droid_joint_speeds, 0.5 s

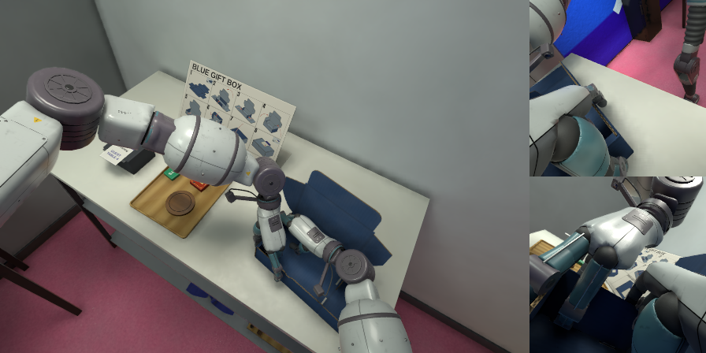R joints 42 30 -47 86 100 -39 -64, 681 26 39, 17 51 -84, 28 80 54, 43, tips 24 13 143, 22 98 145, 9 54 92. L joints 95 30 -116 87 -62 55 109, 597 65 38, -3 21 -98, 43 88 18, 47, tips 21 -48 153, 29 -160 130, 1 -72 157. Torso joints 553. Camera 264 -98 883, 53 28 -80, 54 -84 7

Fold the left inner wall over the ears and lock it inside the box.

[0.06, 0.05, -0.11, 0.07, -0.17, 0.08, 0.26, 0.72, -0.004, 0.009, 0.000, 0.000, 0.000, 0.000, 0.000, 0.000, 0.000, -0.01, 0.00, 0.00, 0.00, 0.00, 0.00, 0.00, 0.63, 0.002, -0.015, -0.008, 0.000, 0.000, 0.000, 0.007, -0.027, -0.002, 0.001]
